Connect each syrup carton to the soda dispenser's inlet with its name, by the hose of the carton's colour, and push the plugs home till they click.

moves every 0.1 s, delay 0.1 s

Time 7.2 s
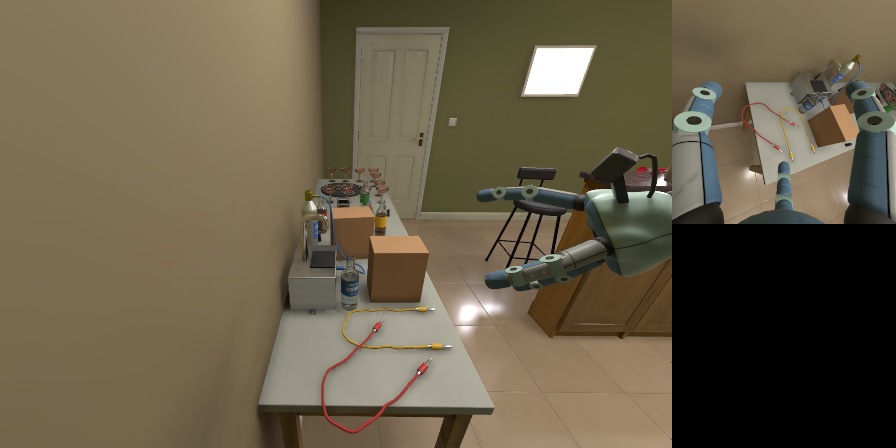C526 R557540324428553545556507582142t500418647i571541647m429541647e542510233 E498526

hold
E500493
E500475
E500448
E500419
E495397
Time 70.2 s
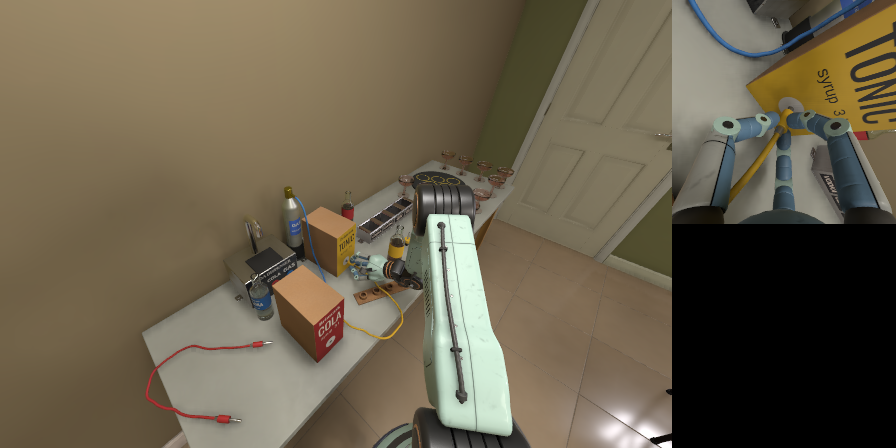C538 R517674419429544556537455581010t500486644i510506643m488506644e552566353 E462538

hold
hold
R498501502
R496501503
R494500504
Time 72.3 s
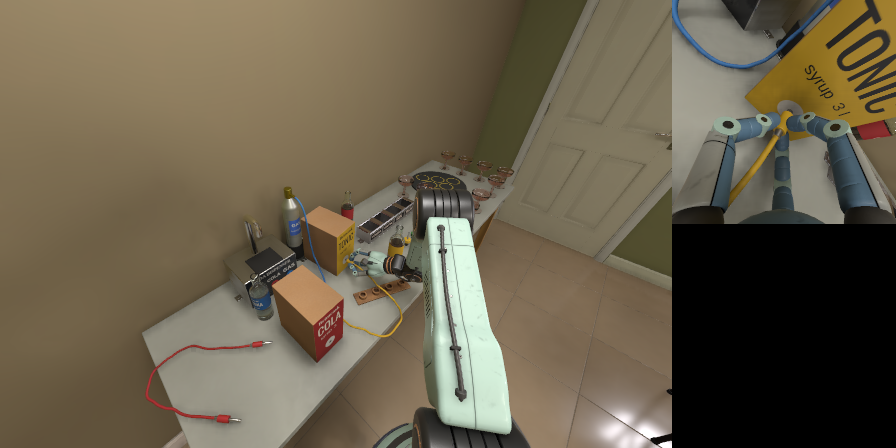C538 R516674422422542547543480588011t500487644i507508642m485506645e552569355 E462538

R492502503495499504500
R491501502516500488500
R490500501525500480500
R491501501527500478500
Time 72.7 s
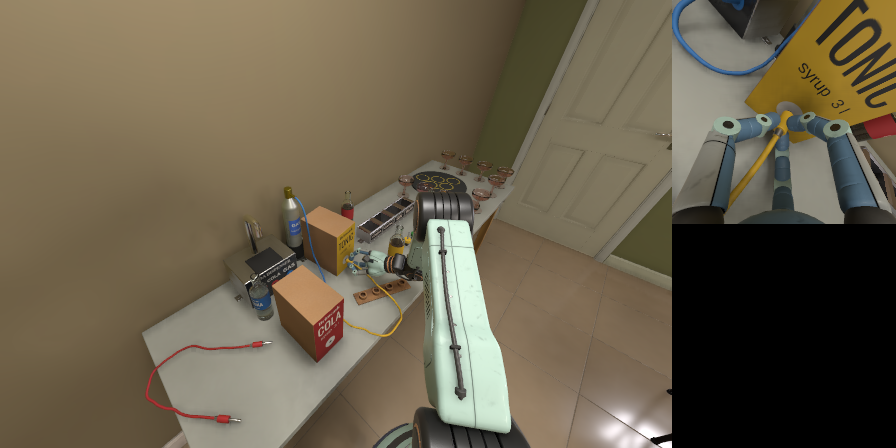C538 R515674422423542548543477588011t500487644i507508642m485506645e553571355 E462538

R491501501527500478500
R492501502523500481500
R493501503504500495500m527488482
R495501504486499510500
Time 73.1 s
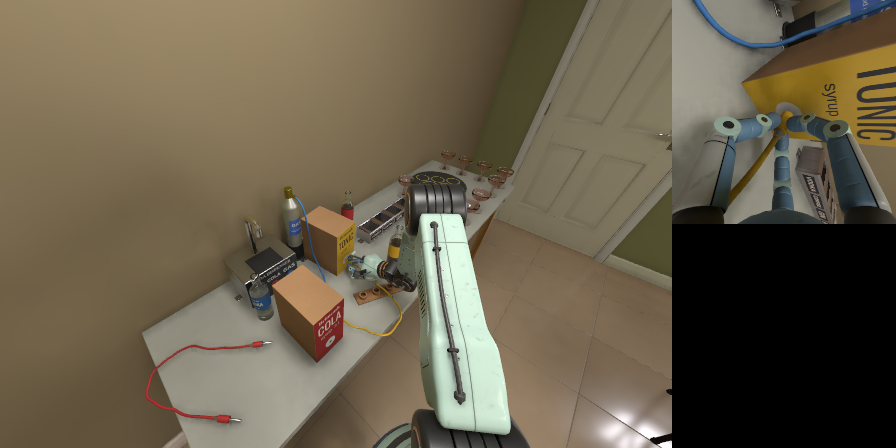C538 R515674422435543563531440573011t500487644i507508642m484506645e548565354 E462538

R495501504486499511500
hold
hold
hold
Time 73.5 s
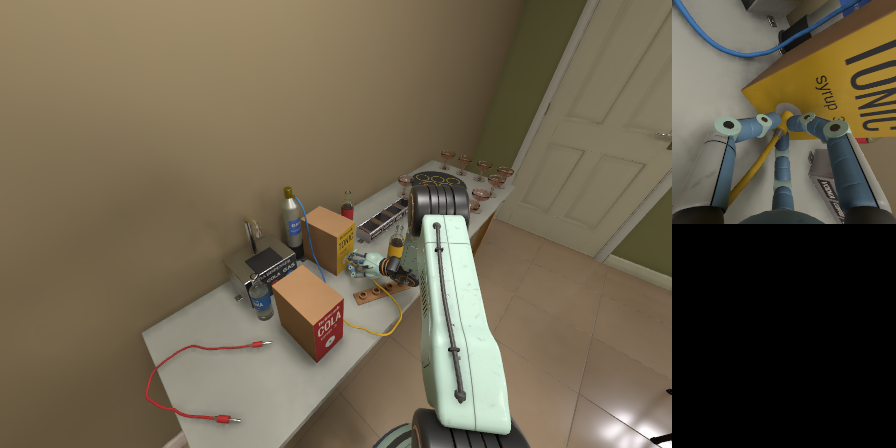C538 R515674422430543556537455581011t500487644i507508642m485506645e549566354 E462538

R495501504488500509500
R495501505477499518500
R495501505474499520500
R494501504478499516500
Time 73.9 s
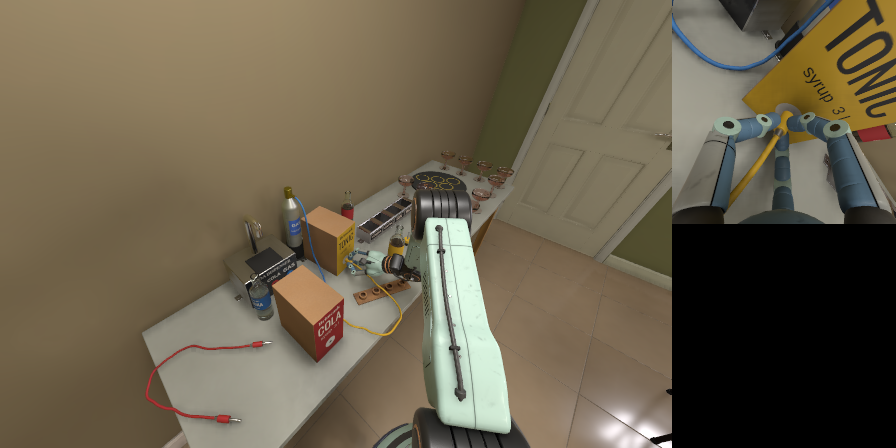C538 R515674423422542547543480588011t500487644i507508643m485506645e552569355 E462538

R493501503496499502500
R492500502515500488500
R491500502524500481500
R492501502524500481500
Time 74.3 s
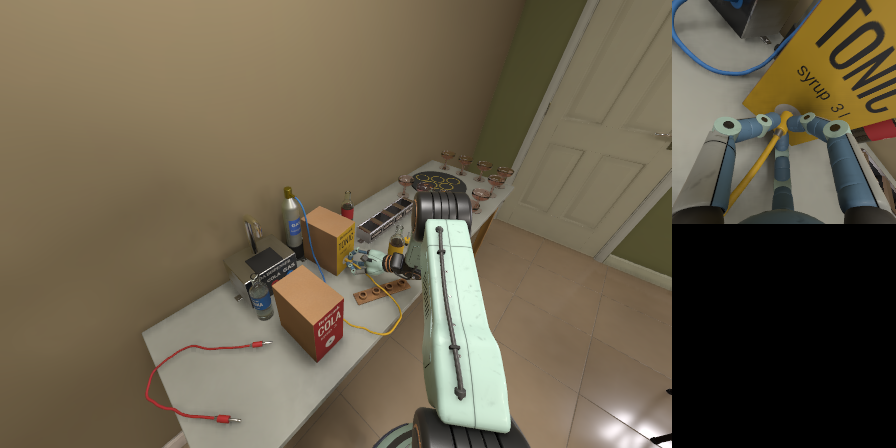C538 R514674423423542548542476588011t500487644i507508642m484505645e552570355 E462538

R493501502515500487500t500516491i484485486m528489482
hold
hold
hold
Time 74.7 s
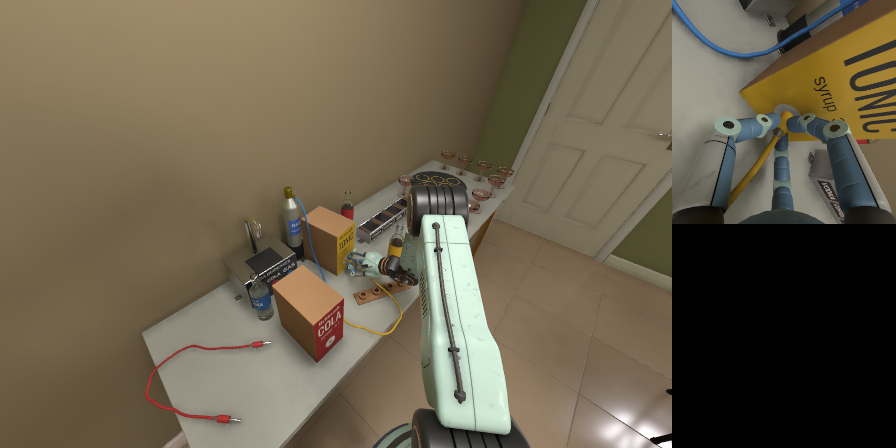C538 R514674423430544556537455581011t500487643i506508642m484505645e549566354 E462538

R497500501m529490481
R500500499
R502500498
R503500497
R505500496t500514493i486486488m526490484
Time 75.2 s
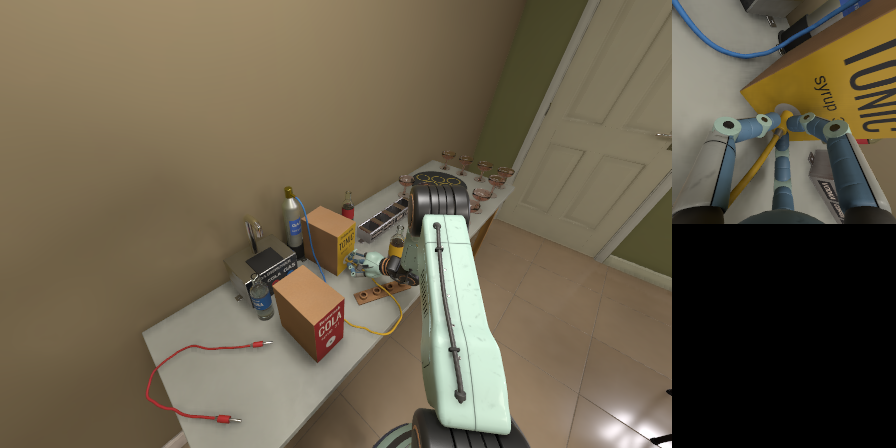C538 R515674422430544556537455581011t500487644i507508643m485506645e550566354 E462538

R507500494t500515492i484485487m527489483
R509500493t500516491i482485485m527488482
R510499492t500517490i481486484
R511499492i480487484m525488482
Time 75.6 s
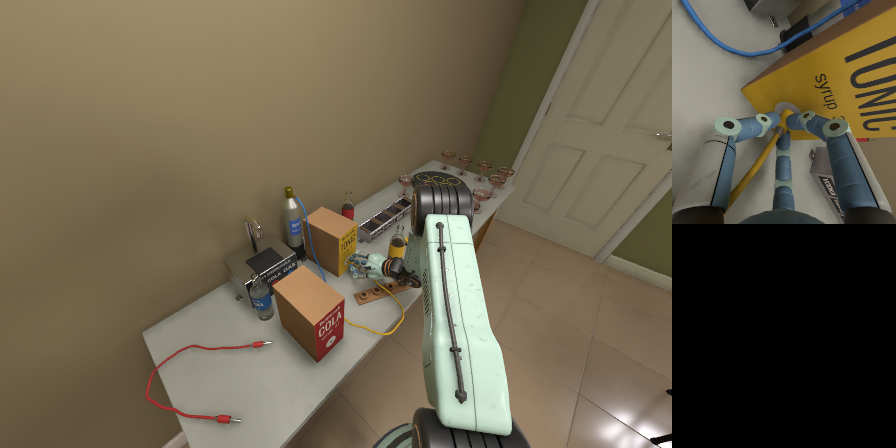C538 R517674420429544556537455581010t500486644i509506643m486507645e552566353 E462538

R511499492
R511499492
R510499492
R508499494
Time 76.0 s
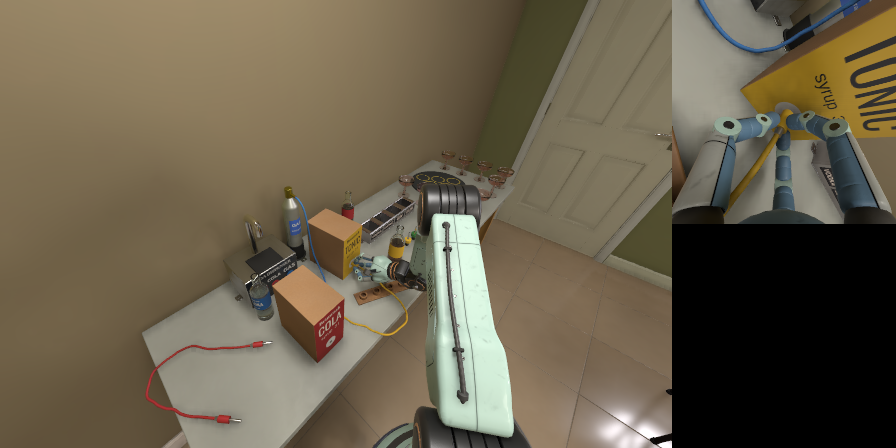C538 R521674417429544556537455581010t500486644i509506643m486507645e555565353 E462538

R506500496m524487483
hold
hold
hold
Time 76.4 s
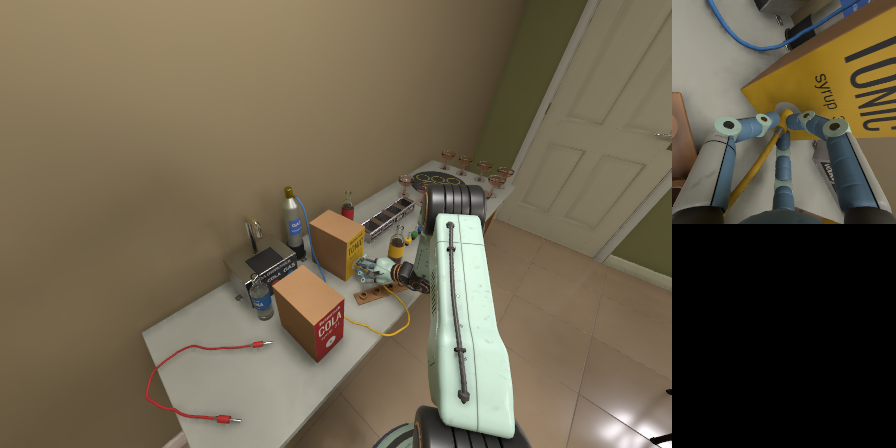C538 R523674415429543556537455581010t500486644i509506643m486506645e556565352 E462538

hold
Ri479488484m524486483
hold
Rt500512494i485492490m518489489
Rt500511494i487493491m516490490
Rt500509496i490495494m513492493
Rt500503499i496498498m505497498
Rt500499500i501500500m499500500
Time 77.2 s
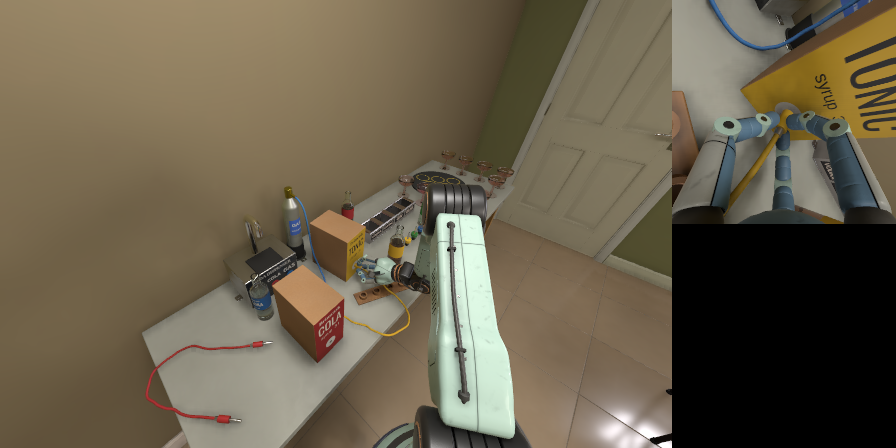C538 R524674415430544556537455581011t500486645i509506643m486506645e556565352 E462538

Rt500499500i502501500m499501500
hold
hold
Rt500500499
hold
Rm501499499
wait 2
R503495497t500486501i513507502m489507500
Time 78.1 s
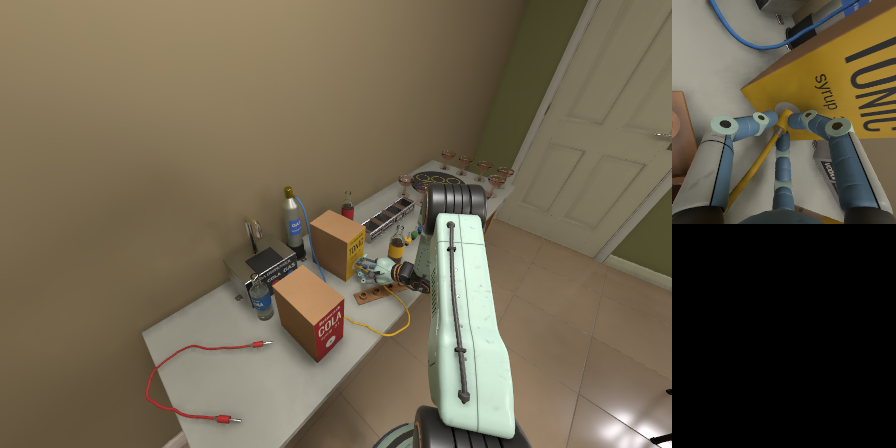C538 R524674415430544556537455582015t500483644i511508643m484507645e556564352 E462538

R507490494t500469501i525514503m474516500
R513482489t500464502i535519503m463523499
R517477486501498500500t500465500i538521501m465522500
R512476485503492496500t500477500i527515500m478514500
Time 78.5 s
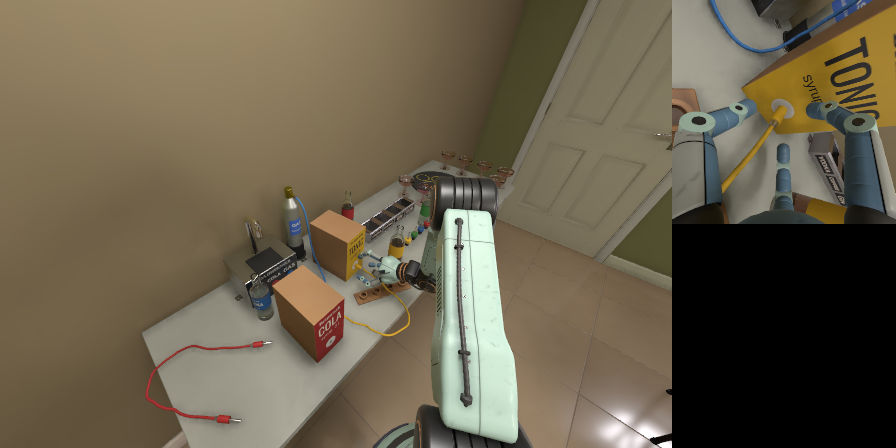C538 R528668412430544556537455581078t500451647i537522647m457524646e558560350 E462538

R504479485505486492500t500486500
R497481486508480489500
R493483486509476488500t500497500
R490484487509474487500i501500500
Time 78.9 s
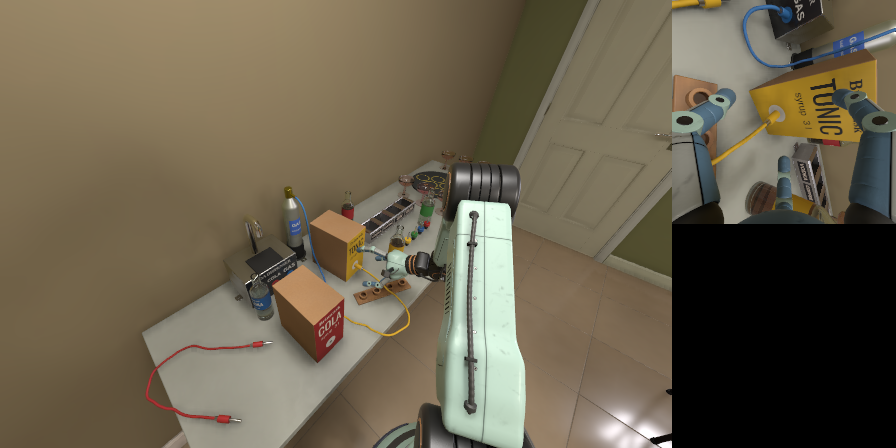C538 R529659405424549543510444582118t500433647i558534647m441534646e561551344 E462538

R489484487509474486500i501500500
R489483487510474486500
R489482487510473487500
R489483487509474487500
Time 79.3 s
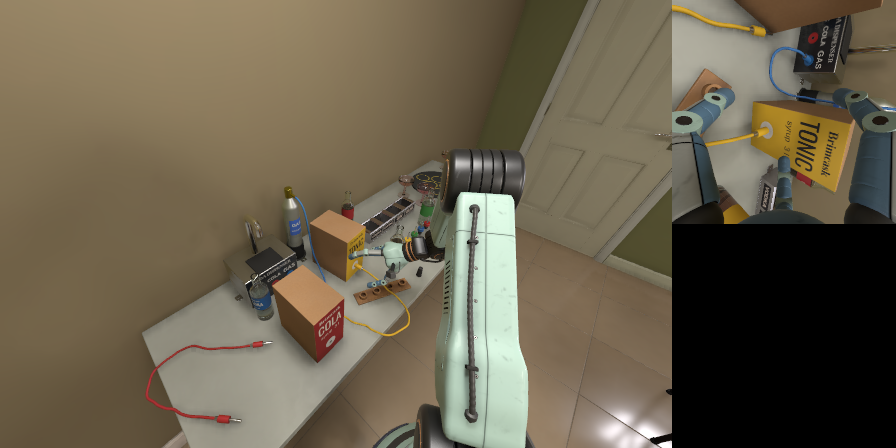C538 R524651398423562517462434565119t500432647i558534647m441534646e555541339 E462538

R489484487509474486500
R489484486509474486500
R489483486510474486500
R488483487510474487500
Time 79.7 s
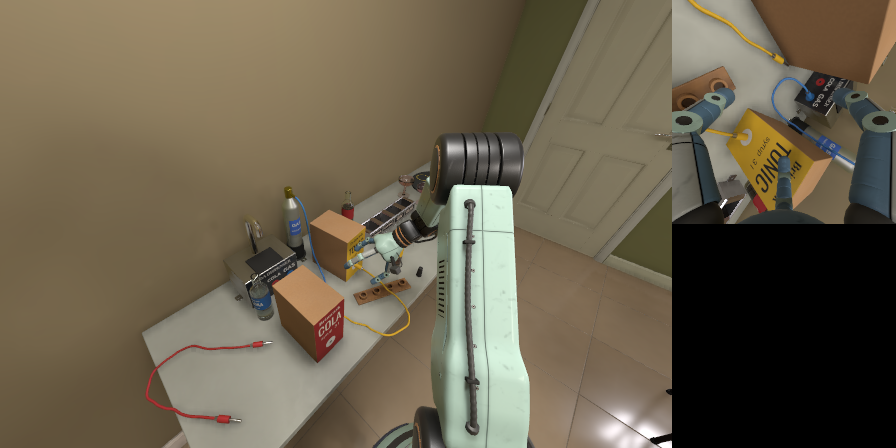C538 R519644391435576499428439533119t500432647i559534647m441534646e547533333 E462538

R487483487509474487500
R487483488509475486500
R485482490510474486500
R484482491509474487500
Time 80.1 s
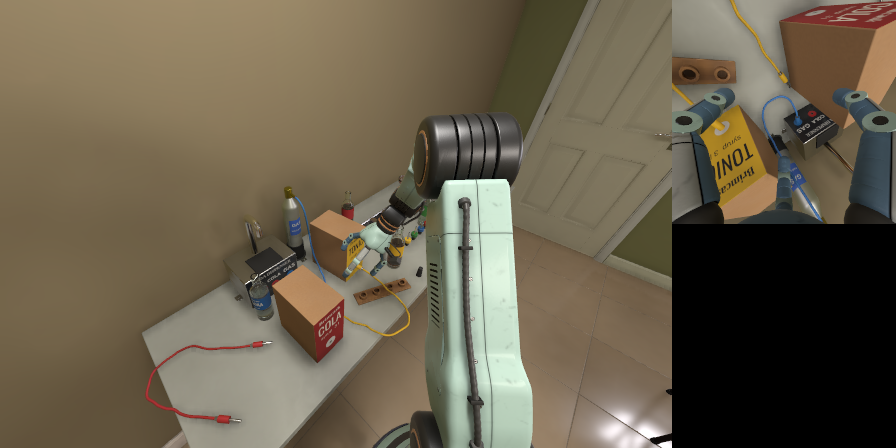C538 R515637386452587490413451498119t500432647i559534647m441534646e540527327 E462538

R484482492509474486500
R484482492510474486500
R484482491510475487500
R484483491509476487500
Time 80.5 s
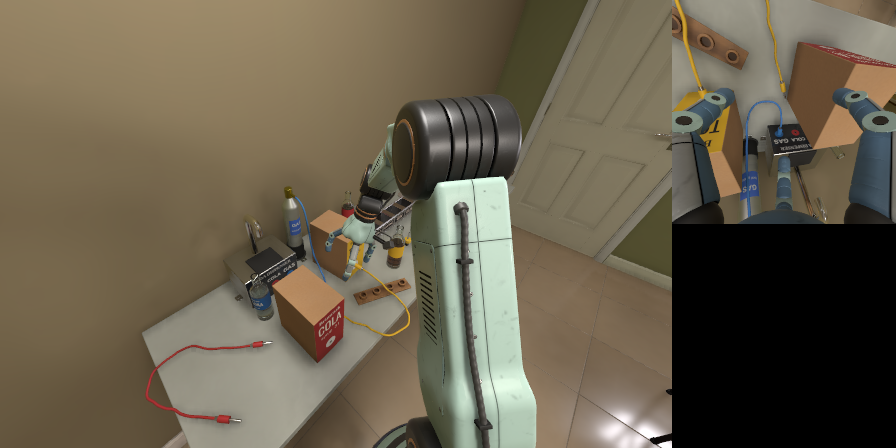C538 R508630382475596489414473456119t500432647i559534647m441534646e531521319 E462538

R485484492508477488500
R488486494507480489500
R491489495506485492500
R493494496504490495500
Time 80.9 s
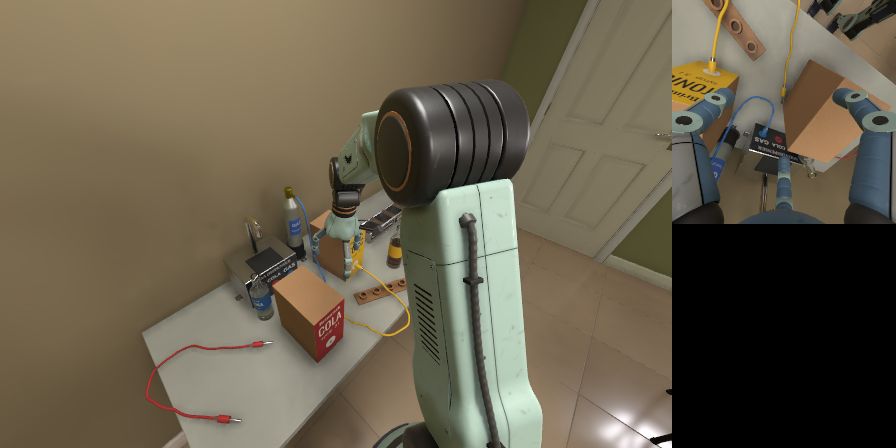C538 R503623379495600497430494429119t500432647i559534647m441534646e525516310 E462538

R495496498503493496500
R498498499501496498500
hold
hold
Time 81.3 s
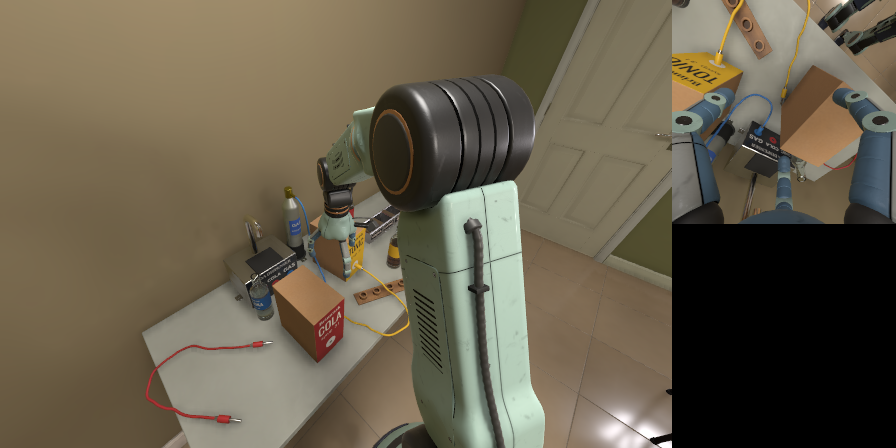C538 R501621379500600500437500422119t500432647i559534647m441534646e524515307 E462538

R500500500
B501505500
B502512500
B503520501
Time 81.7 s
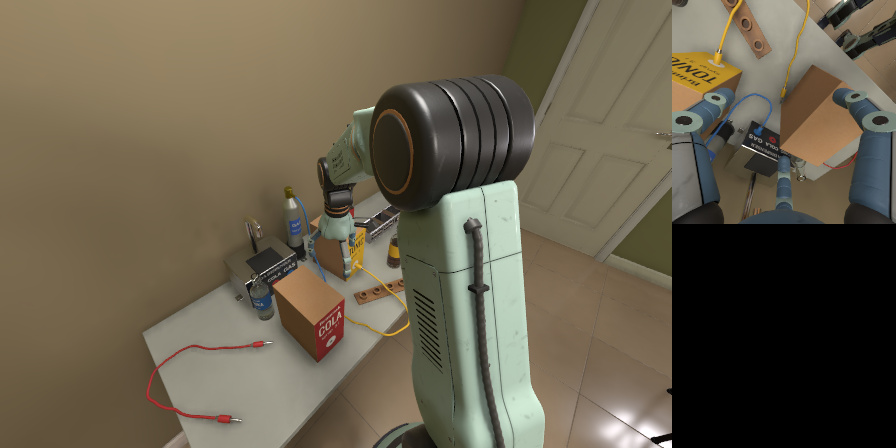C538 R501621378499600500437499422119t500432647i559534647m441534646e524515307 E462538

B504526501
B504529501
B504529501
B504527500
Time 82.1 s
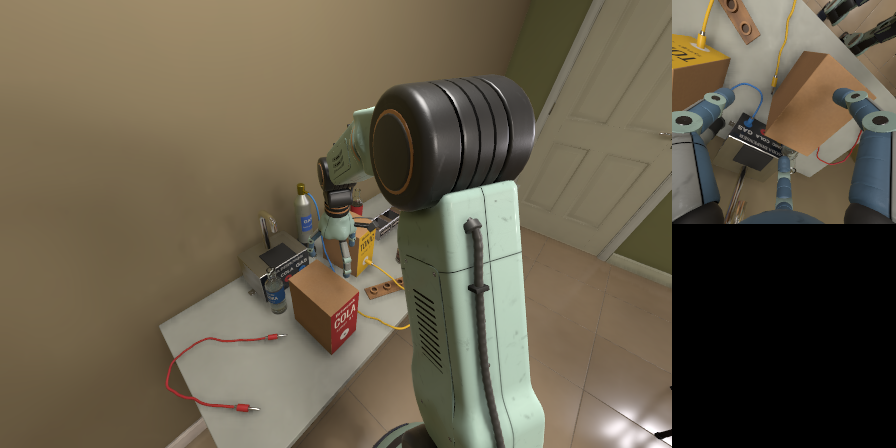C538 R501621379500600500437500422119t500432647i559534647m441534646e526515308 E462538

B504523500
B502516500
B501507501
hold
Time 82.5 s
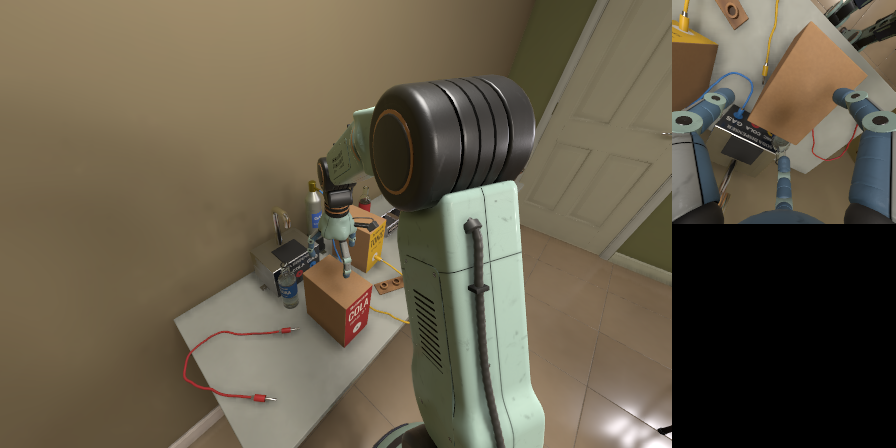C538 R501621379500600500437500422119t500432647i559534647m441534646e525515307 E462538

hold
hold
hold
hold
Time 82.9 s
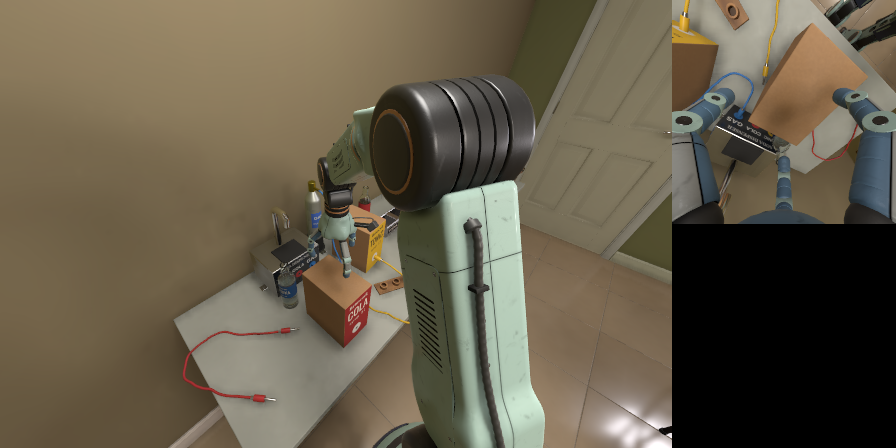C538 R501621378500600500437499422119t500432647i559534647m441534646e524515307 E462538

hold
R499500496500501500500
R498500490500503500500
R496500482500504500500
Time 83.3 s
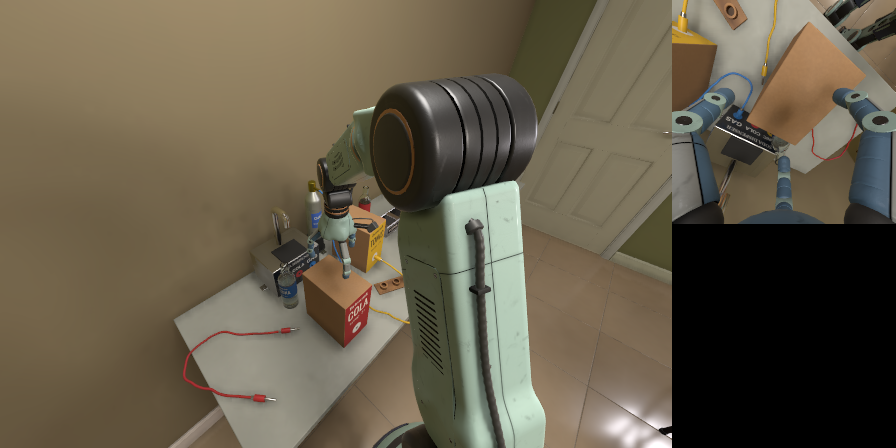C538 R501621377500600500436500423119t500432647i559534647m441534646e524515306 E462538

R495500478500505499500
R496500482500505499500
R497500488500503500500
R499500494
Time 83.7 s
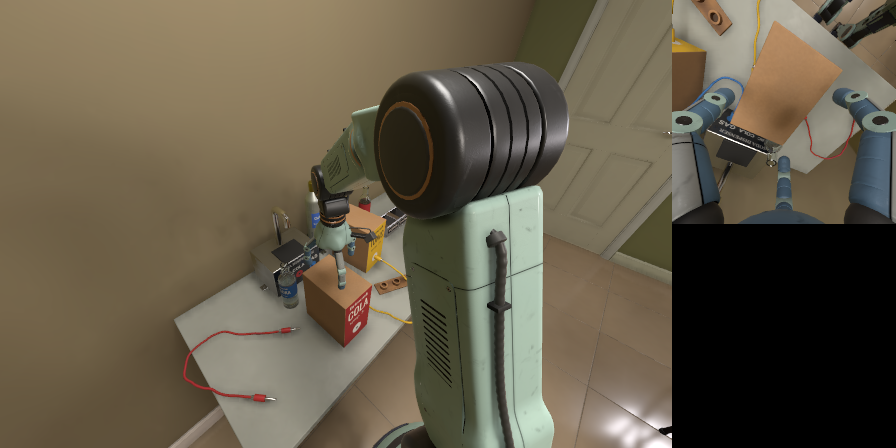C538 R499621369500600500431500428119t500432647i559534647m441534646e524512301 E462538

R500500498
hold
hold
R500500500500501500500
hold
